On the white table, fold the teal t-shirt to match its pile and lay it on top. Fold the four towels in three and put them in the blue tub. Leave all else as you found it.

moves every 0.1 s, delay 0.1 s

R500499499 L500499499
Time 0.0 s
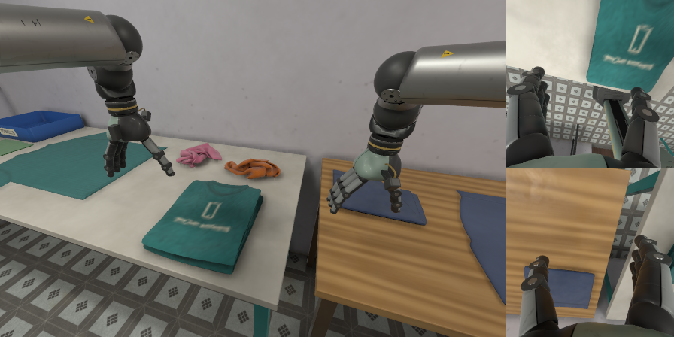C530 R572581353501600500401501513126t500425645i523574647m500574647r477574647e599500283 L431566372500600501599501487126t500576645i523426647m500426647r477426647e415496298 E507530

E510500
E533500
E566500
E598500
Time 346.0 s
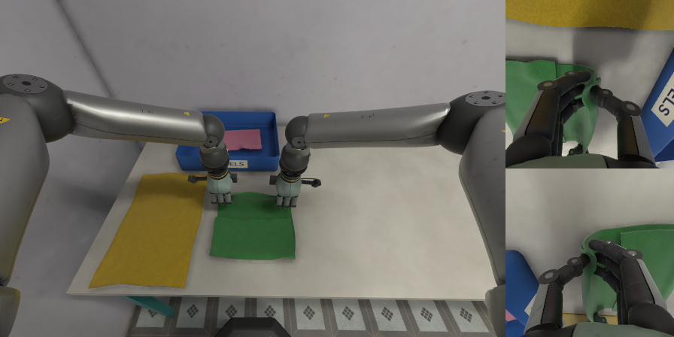C548 R531650354500599514497514401004t500492643i523508644m500514646r477508645e593548320 L479650357501599514504486599004t500509643i523492645m500487646r477493645e419542322 E500548

R500490481508500500500e506492497 L500490481508500500500e491491496
R500492480508500499500 L500491480508500500500
R499493479508500499500 L499493479508499500500
R499496479509500500500 L499496479509500500500t500492497
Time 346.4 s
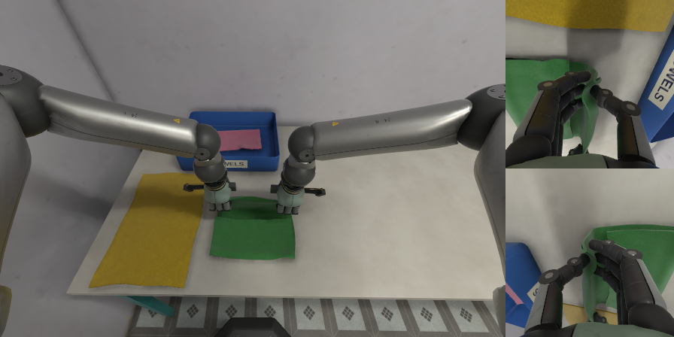C548 R531647346501596526497526404004t500492643i523508644m500514646r477508645e595545319 L479646349501596526503474596004t500509643i523492645m500487646r477493645e416539320 E500548

R500498478509500500500 L500498478509500500500
R500500478508500499500 L500499478509500500500
R500502478508500499500 L500501478508500500500r500502500
R500504479508500499500 L499504479508500500500i500502500m500508498
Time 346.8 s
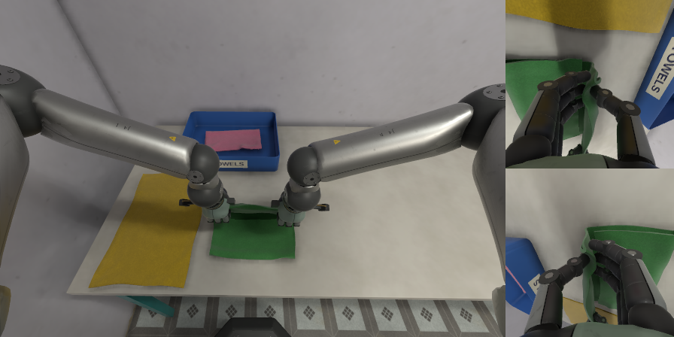C548 R531647338501592539497539408004t500492643i523508644m500513646r477508644e593546320 L479646340501592539503461592004t500509643i523492645m500487646r477493645e416539321 E500548

R500505480508500499500e479499507 L499506480508500500500
R499506481508500499500e472495508 L500507481508500500500r500503499
R500508482508500499500e469500508 L499509482507499500500t500491496i500503499
R500510483507500500500e465501508 L499509484507499500500
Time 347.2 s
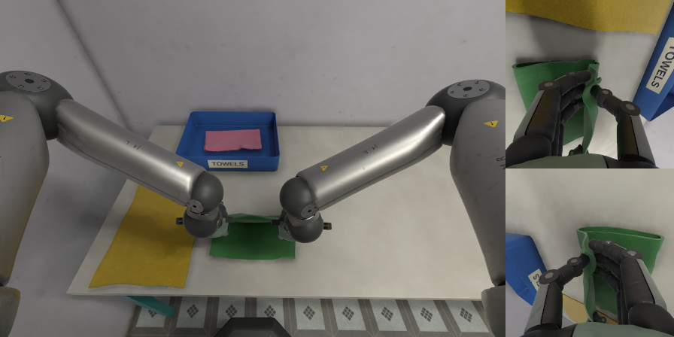C548 R530650330502587550498550413004t500492643i523508644m500513646r477508644e582546323 L479650333502587549502451587004t500509643i523493645m500488647r477493645e424543323 E500548

R500510485506500500500e461500507 L500510485507500501500m500508497e529511506
R501509488506500499500e460502505 L500510488506500501500e531510506
R501509489505500499500e464506503 L500509489505500500500e528507504
R500505493e479505502 L500505493
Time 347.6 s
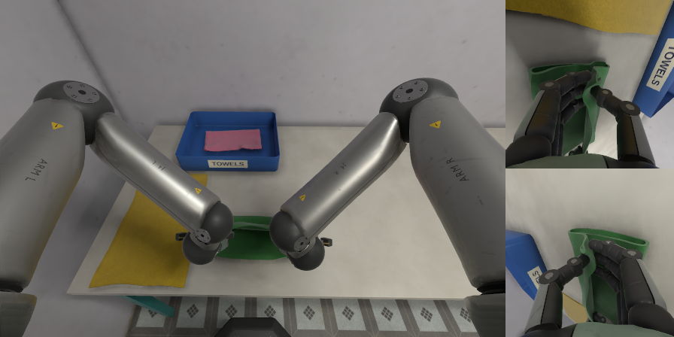C548 R530654325501582557498557418004t500492643i523508644m500513646r477508644e564547326 L479654328502582557502443582003t500509644i523494645m500488646r477494645e436547326 E500548

hold
hold
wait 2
L500499499501500500500
R500500497501500500500 L500499498
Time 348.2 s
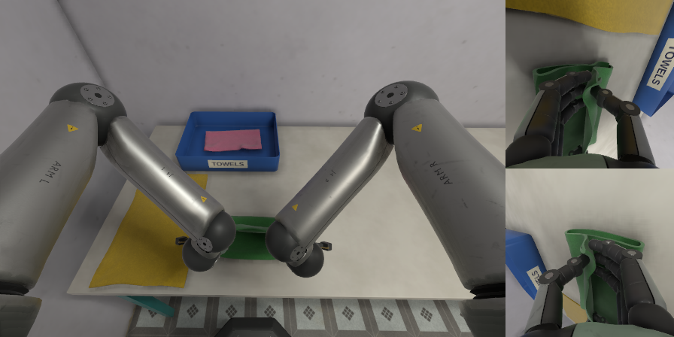C548 R530654325502582557498557418004t500492643i523508644m500513646r477508644e563547326 L479654327502582557502443582003t500509644i523494645m500488646r477494645e438548326 E500548

R500501493e489499500 L500500493e509498499
R500501491499500500500t500507497i500499500r500499500e489497500 L500501491499500500500e510496501
R500500492497500500500t500506497e502495500 L500500492497500500500t500495498i500499500m500506498r500501500
R500500493495500500500i500500501m500494498 L500500494495500500500t500502500i500495501m500501499r500496501
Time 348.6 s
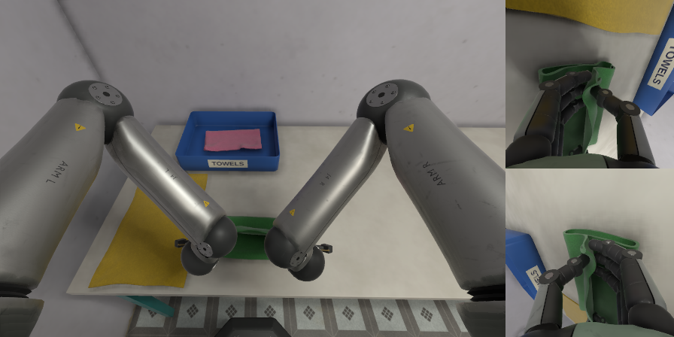C548 R530655322502582557498557418004t500491643i523507644m500513646r477508645e559546326 L479655325502582557502443582004t500509644i523494645m500488646r477494645e441546326 E500548

R500500494494500500500t500502499i500502501m500496499r500501500 L500500494494500500500t500506501i500493502m500498500r500493502
R500499495494500501500t500496501i500505502m500499500r500505501 L500500495494500500500m500499500
R500499495495500501500t500490502i500509502m500504501r500509502 L500500495495500500500t500509501i500493501m500496500r500491501
R500499495495500500500t500492502i500506501m500501500r500506502 L501499495495500500500t500505501i500497500m500498500r500496500
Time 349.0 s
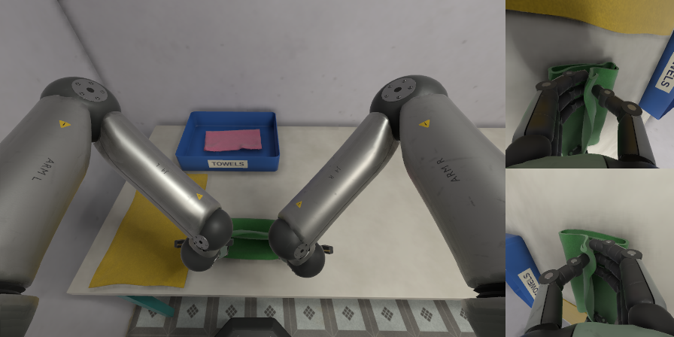C548 R530655320501587549497549413006t500490643i523510646m500514646r477510645e567544325 L478655323501587549502451587010t500514644i523487647m500486646r477488647e435545325 E500548

R499499495494500500500t500489502i500507501m500505500r500506501 L501499494494500500500t500506500i500495500m500495500r500495500
R499500495494500500500t500496501i500502500m500501500r500502500 L500499495494500500500t500502500i500498500m500498500r500499500
R499500494494500501500t500495500i500505500m500504500r500504500 L500499495494500500500t500504500i500495500m500495500r500496500
R500499495494500501500t500499500i500502500m500502500r500502500 L500500495494500500500t500502500i500498500m500498500r500498500
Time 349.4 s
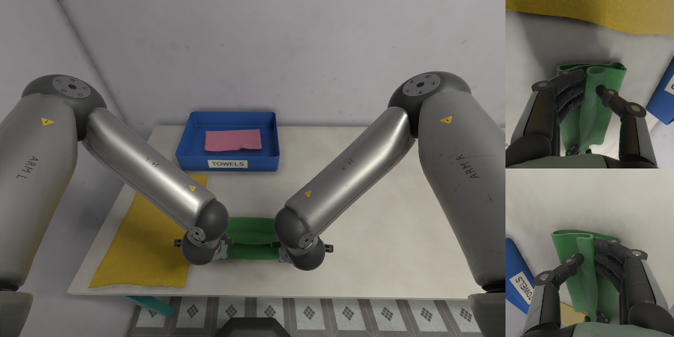C548 R530655318501591542498542409018t500481645i523517647m500517647r477517647e573543325 L478655321501591542502458591019t500519645i523483647m500483646r477483647e430544325 E500548

R500499495494500500500t500496500i500505500m500505500r500505500 L500500495494500500500t500505500i500495500m500495500r500495500
R500500495494500500500t500498500i500502500m500502500r500502500 L500500495494500500500t500502500i500498500m500498500r500498500
R499500494493500500500t500495500i500505500m500505500r500505500 L500499494493500500500t500505500i500495500m500496500r500495500
R500499494492500500500t500498500i500501500m500501500r500501500 L500499493492500500500t500502500i500498500m500499500r500498500
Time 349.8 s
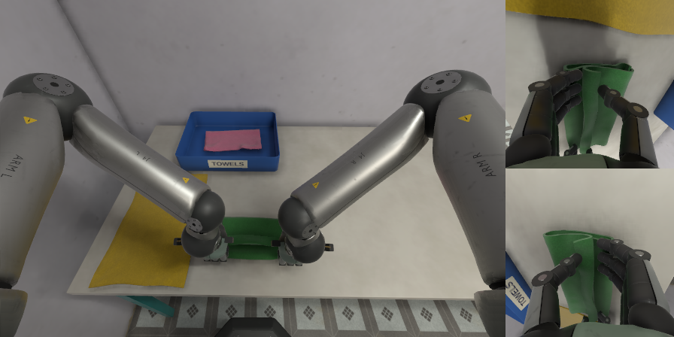C548 R530656316501594533497533406024t500478645i523520647m500520647r477520647e578542324 L478656319501594533502467594026t500522645i523479647m500479647r477479647e425543324 E500548

R500499493492500500500t500495500i500504500m500504500r500504500 L500499493492500500500t500505500i500495500m500495500r500495500
R500499493492500501500t500498500i500501500m500501500r500501500 L500500493491500501500t500502500i500498500m500498500r500498500
R500499494491500501500t500495500i500505500m500505500r500505500 L500500493491500501500t500505500i500495500m500495500r500495500
R500500495492500500500t500493500i500507500m500507500r500507500 L500499495493500500500t500507500i500493500m500493500r500493500
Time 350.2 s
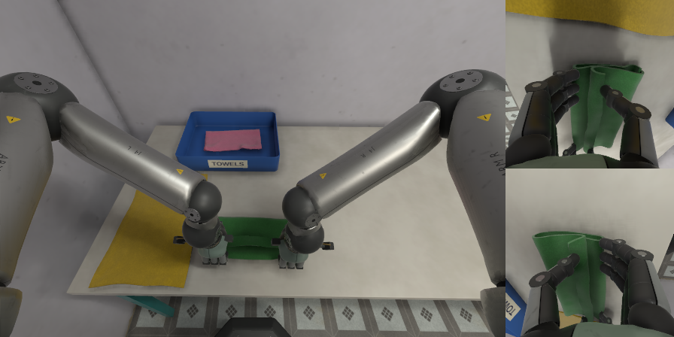C548 R530656313500598521497521402031t500475645i523523647m500523647r477523647e584542322 L478656316500598521503479598033t500526645i523475647m500475647r477475647e422543323 E500548

R500500496t500490500i500510500m500510500r500510500 L500499497t500509500i500491500m500491500r500491500
Rm500508500r500508500 L500499498499500500500
Lt500505500
R500499499
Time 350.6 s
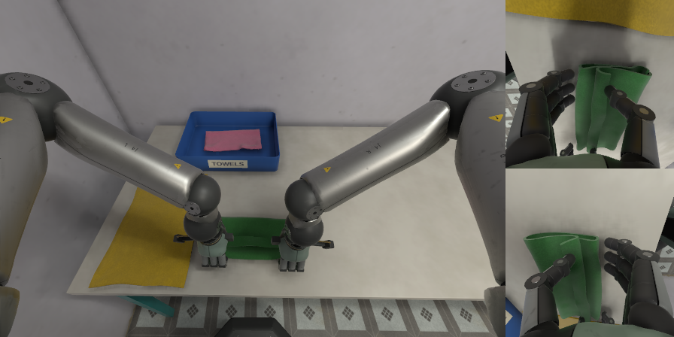C548 R530656312501599516497516401048t500466645i523532647m500532647r477532647e585542322 L478656315500599516503484599049t500534645i523467647m500467647r477467647e421542322 E500548

L500500499
hold
R500499500 L500500499
L500500500
hold
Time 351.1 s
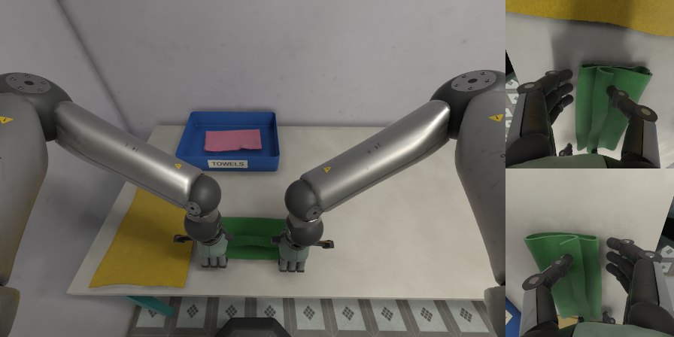C548 R530656312501599516497516401051t500465645i523533647m500534647r477533647e585542322 L478656315500599516503484599051t500535645i523466647m500466647r477466647e421543322 E500548

hold
R499497501498500500500 L500497500497500500500e499495499
R499494504495500500500 L500494502495500500500
R500492507494500501500 L500492506495500500500
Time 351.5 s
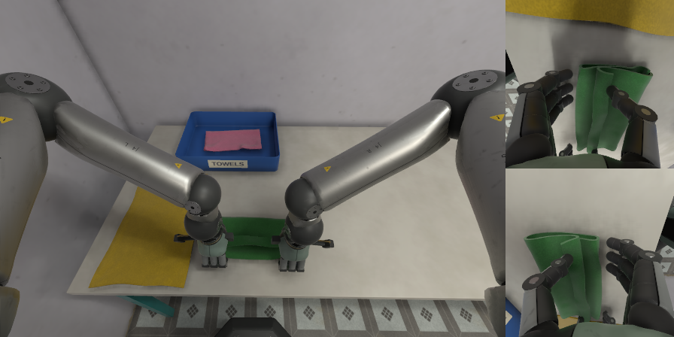C548 R530655313501599514497514401051t500465645i523533647m500534647r477533647e586541322 L478655316500599513503487599051t500535645i523466647m500466647r477466647e420541322 E500548

R500493508494500501500 L501493507495500500500
R500496510495500500500 L501496509494500500500
R500499511495500500500 L500499510494500500500
R500503511495500500500e503500499 L500503509495500500500
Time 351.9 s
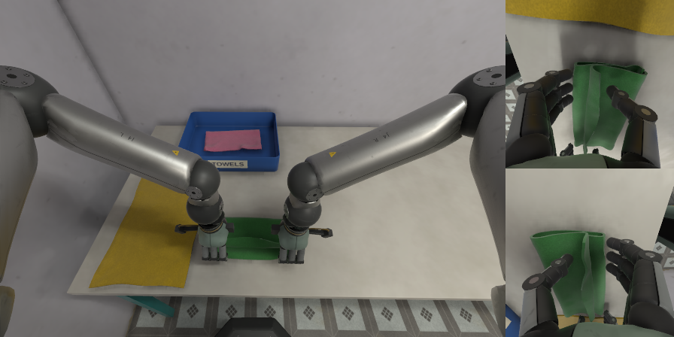C548 R530653317500600505497505400051t500465645i523534647m500534647r477534647e590540320 L478654319500600505503495600051t500535645i523466647m500466647r477466647e417540321 E500548

R500506508494500500500e501502500 L500506506495500500500
R500507504494500500500e501505501 L500507503495500500500
R500506501495500500500e499506502 L500506501495500500500
R500504499
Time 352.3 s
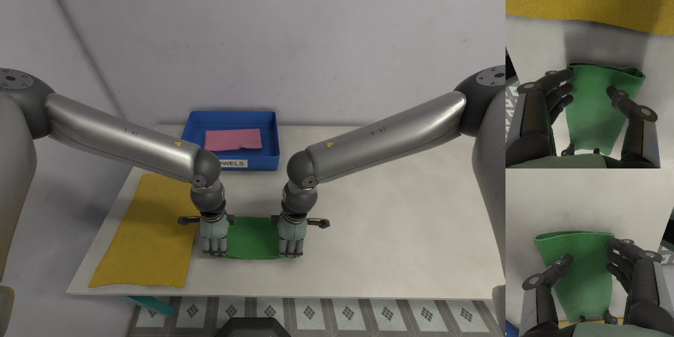C548 R530655320500600496497496400051t500465645i523534647m500534647r477534647e590541320 L478656322500600497503503600051t500535645i523466647m500466647r477466647e418542321 E500548

hold
L500500498
hold
Rt500501500 Lt500499500i500501500r500501500
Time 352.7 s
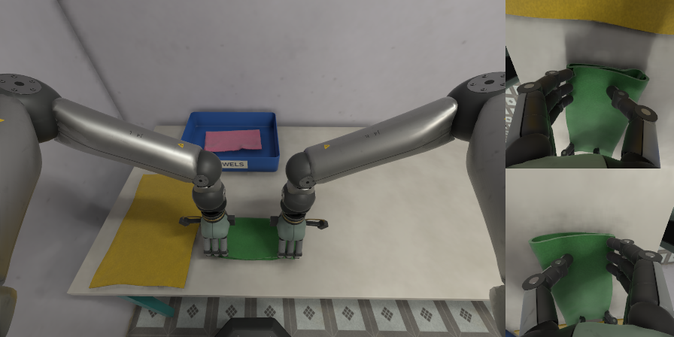C548 R530657320500600495497495400051t500465645i523534647m500534647r477534647e589542321 L478657322500600495503505600051t500535645i523466647m500466647r477466647e418543322 E500548

R500499496503500500500 L501499496502500500500m500501500
R500499492505500500500 L501499493505500500500i500502500
R499500489506500500500t500504499i500498500m500498500r500498500 L502499490507500500500t500496500m500502500r500502500
R498500488506500500500t500502500 L502500489507500500500t500499500
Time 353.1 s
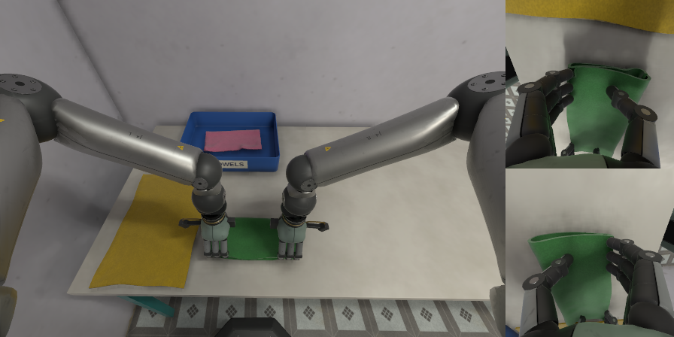C548 R530657318500600500497500400050t500465645i523533647m500534647r477533647e589542321 L479657320500600500503500600050t500535645i523467647m500467647r477467647e418543322 E500548

R498501487507501500500t500503500 L502502488506500500500t500497500i500501500
R498503487507501500500t500506499i500497499m500497499r500497499 L501503489506500500500t500494498i500504499m500504499r500504499
R498505489506500499500t500501500i500499500m500499500r500499500 L501505491507501500500t500499500i500501500m500501500r500501500
R498507491506500499500i500498500m500498500r500498500 L501507493506501500500t500496500i500503500m500502500r500503500
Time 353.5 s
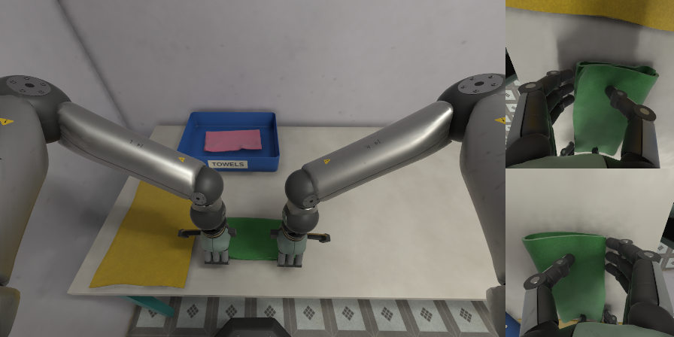C548 R529658314500600510496510401044t500469645i523531646m500531646r477531646e585544322 L479658316500600510503490599044t500531644i523469646m500469646r477469646e421544323 E500548

R499507494 L501507496t500501500i500500501r500500501
R500506498t500501500 L501506499502500499500t500499500i500501500r500501500
R500504500501500500500t500501500 Lt500499500r500501500
R500502500502500500500t500504500i500498500m500498500r500498500 L500501501501500500500t500495499i500503499m500502499r500503499
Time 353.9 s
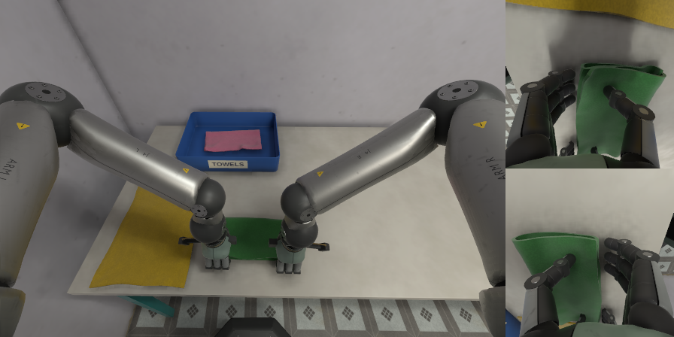C548 R529661312501599514496514401043t500469645i523530647m500530647r477530647e583546323 L480661315501599515504485599042t500530644i523470647m500470646r477470647e422547323 E500548

R500500501502500500500t500501500i500499500m500499500r500499500 L500500501502500500500t500498500i500503500m500503500r500503500
R500500502502500500500t500504500i500496500m500496500r500495500 L500500501502500500500t500496500i500505500m500505500r500505500
R500500502t500504500i500495500m500495500r500495500 L500500501502500500500
R500500501502500500500t500504500 L500500502t500497501i500505500m500504500r500505500
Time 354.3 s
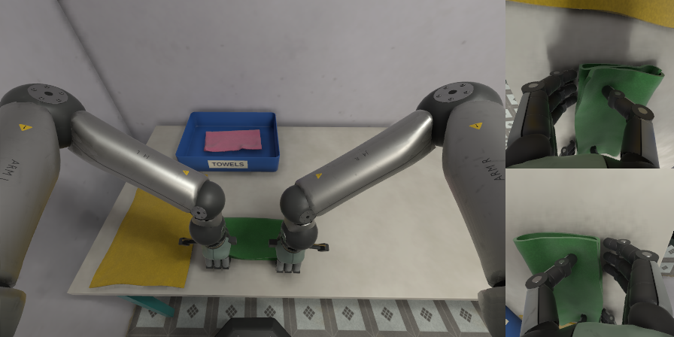C548 R529661313501599517496517402038t500472645i523528646m500528646r477527646e583546323 L480661316501599517504483598036t500527644i523474646m500473646r477474647e423547324 E500548

R500500501t500504500i500495500m500495500r500495500 L500500501502500500500t500497501i500505500m500504500r500505500
R500499501502500500500t500504500i500495500m500495500r500495500 L500500502t500496500i500505500m500504500r500505500
R500499502502500500500t500504500i500495500m500495500r500495500 L500500501502500500500t500496500i500505500m500504500r500505500
R500500501502500500500t500504500i500495500m500495500r500495500 L500499501502500500500t500495500i500505500m500504500r500505500
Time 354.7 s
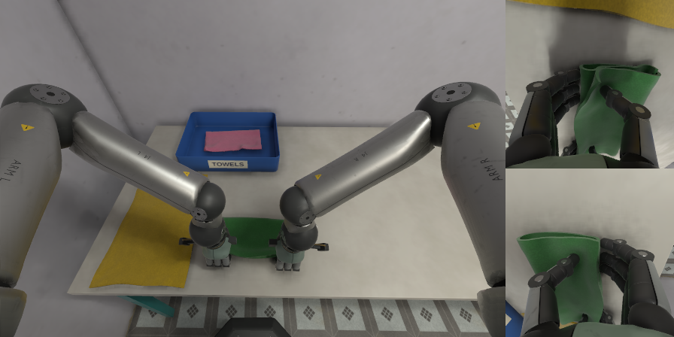C548 R529661314501598520496520402028t500476645i523522646m500522646r477522647e582546323 L480661317501598519503481598029t500524645i523479646m500477646r477479647e423547324 E500548

R500500501502500500500t500504500i500495500m500495500r500495500 L500500501502500500500t500496500i500505500m500504500r500505500
R500500501502500500500t500504500i500495500m500495500r500495500 L500500502502500500500t500495500i500505500m500504500r500505500
R500500501t500504500i500495500m500495500r500495500 L500500502t500495500i500505500m500504500r500505500
R500500501502500500500t500504500i500495500m500495500r500495500e498497500 L500500501502500500500i500505500m500504500r500505500
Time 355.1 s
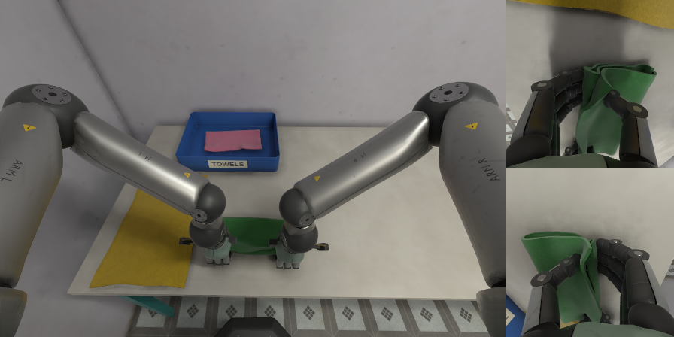C548 R529661315501597522496522403019t500480645i523517647m500517647r477517647e581547324 L480661318501597522504478597020t500520645i523484647m500482646r477484647e424547324 E500548

R500500502t500504500i500495500m500495500r500495500 L500500501t500495500i500504500m500504500r500505500
R500499502502500500500t500505500i500495500m500494500r500495500 L500500501502500500500t500495500i500505500m500505500r500506500e504499501
R500499502502500500500i500495500m500494500r500495500 L500500502t500495500i500505500m500505500r500506500
R501500501t500505500i500495500m500493499r500494500 L500500502502500500500t500494500i500505500m500505500r500507500
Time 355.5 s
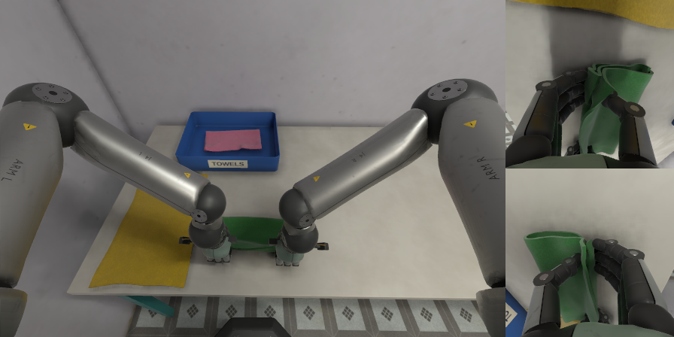C548 R529660316501597525496525403014t500482645i523512647m500514648r477512647e580545324 L480661319501597525504475597014t500517645i523489647m500485647r477488647e425546324 E500548

R501500500501500500500t500501500i500494500m500492499r500494500 Lt500500499i500506499m500506499r500507499
Ri500494499m500496498r500494499 Lt500500499i500506499m500507499r500508499
Ri500494499m500496498r500493499 Li500506499m500507499r500508499
Ri500494500r500493499 Li500505500m500507499r500507499
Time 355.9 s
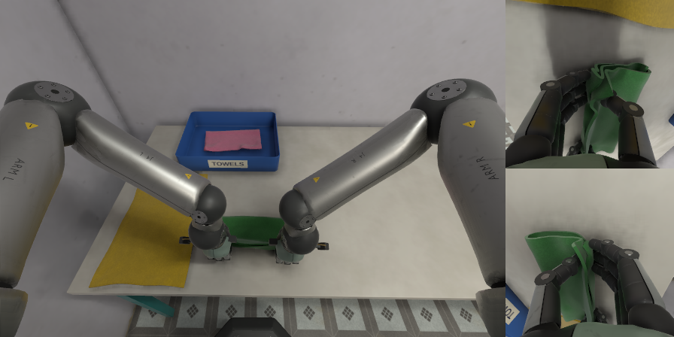C548 R529660317500596526496526404014t500481646i523506647m500513648r477507647e580546324 L480661319502596526504474596012t500518645i523494647m500489647r477493648e425546324 E500548

Ri500495500 Lt500498499i500505500m500507499r500506499
Rt500506498i500499499m500496498r500497498 Lt500498499i500505500m500507499
Rt500512496i500497498m500493498r500495498 Lm500507499
Rt500516494i500495497m500491497r500493497 Lt500498499m500508499
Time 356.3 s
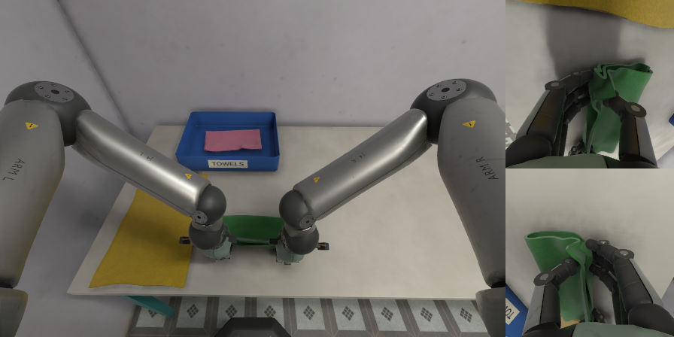C548 R529661317501596526497526404013t500481646i523503647m500512647r477504647e580546324 L480661319502596526504474596011t500520646i523498648m500492648r477497647e425546324 E500548

Rt500516494i500494497m500490497r500493497 Lt500494498i500503498m500504498r500503499
Lt500489496i500506497m500506496r500505497
R500500499 Lt500484494i500508496m500508495r500507497
Lt500484494
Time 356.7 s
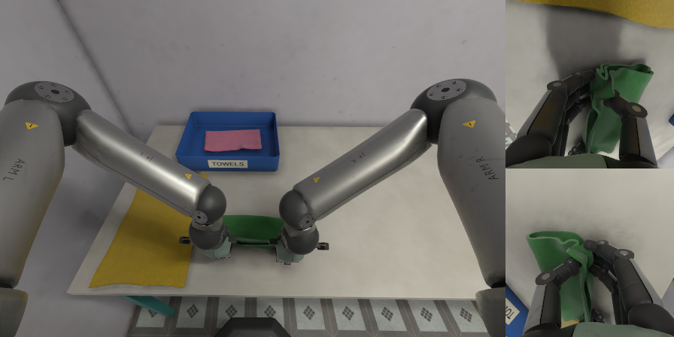C548 R529661317500596526497526404010t500485645i523499645m500513648r477502646e580545324 L480661319502596526504474596009t500520645i523500647m500493648r477500646e425546324 E500548

R500497500 L500497500
R500490502500502499500 L500490502500501500500
R500484505 L499483504499502500500
R500480506499501500500t500512495 L499479506
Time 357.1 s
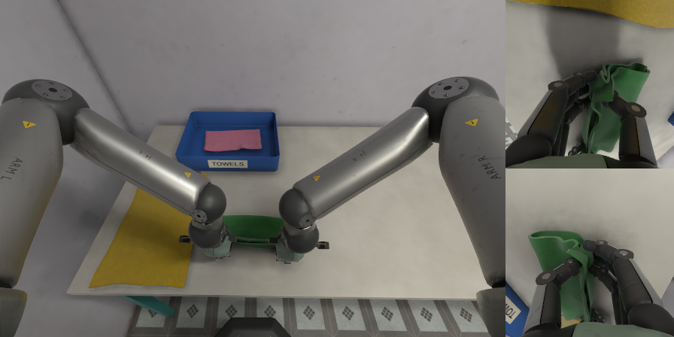C548 R528658317501597526495526404007t500487644i523499644m500512648r477502646e580542323 L480658320502597526505474596008t500518645i523502646m500493647r477501646e423543323 E500548

R500477507 L500478508
R500476509 L500476509
R500475511499500500500 L499475510499500501500
R500474512498500500500 L499474512498500500500e492480493
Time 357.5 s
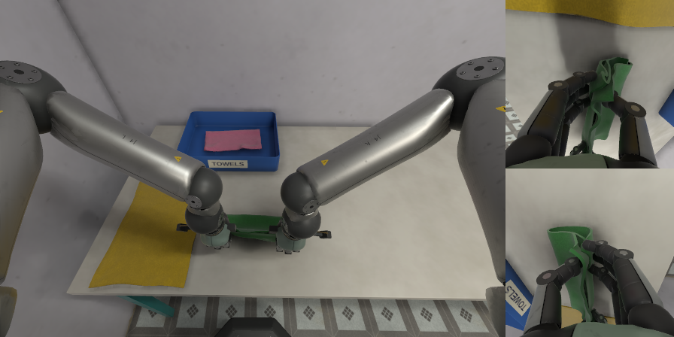C548 R528648321501597525495525403007t500487644i523499644m500512648r477503647e584534321 L480648324502597525506475597008t500518645i523502646m500493647r477501646e420535321 E500548

R499473514498500500500 L499474514498499500500e491479492
R499473515497500500500 L499473515497499500500
R499473516497500500500e510481491 L499472515497499500500
R498472518497499500500e507482492 L498472516497499500500
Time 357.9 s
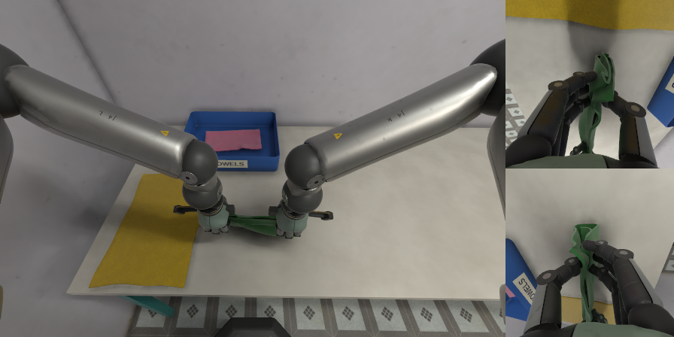C548 R528637328501598521495521402006t500487644i523499644m500512648r477503647e589526317 L480637330501598521505479598008t500518645i523502646m500493647r477501646e416526317 E500548

R498473519497499500500e506483492 L497473517497499500500
R498473520497499500500e505486493 L497474518498499500500
R498474519e503488494 L498474518498499500500
R498475519499499500500e501489495 L498475518r500505497
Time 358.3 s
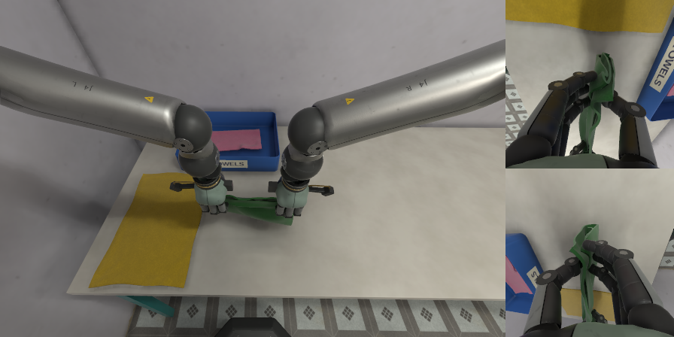C548 R527625336501599517496517402006t500488644i523499644m500512648r477503647e591519314 L479625338501598517504483598008t500518645i523502646m500493647r477501646e413520314 E500548

R498475520499499500500e499490496 L498475518499499501500
R498476520499499500500e497490497 L497476518499499501500
R498478519499499500500 L497478518499499500500
R497479519 L497479517
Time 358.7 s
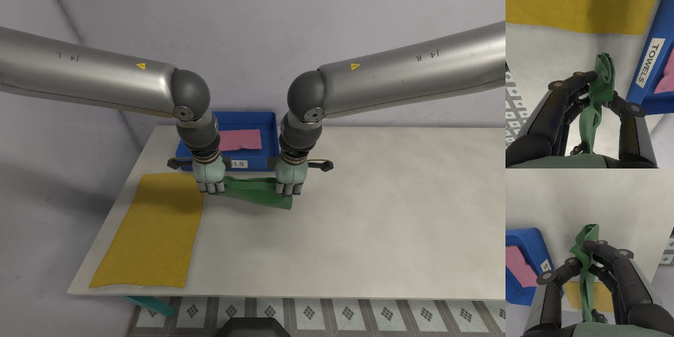C548 R526615345500599515498515401006t500488644i523499644m500512648r477503647e590515312 L478615346500599515503485599008t500518645i523502646m500492648r477501646e413516312 E500548

R497480518500499500500 L497480516499499500500
R498481517500499500500 L497482516
R498483516 L498483515500499500500
R498485515500499500500 L498485514
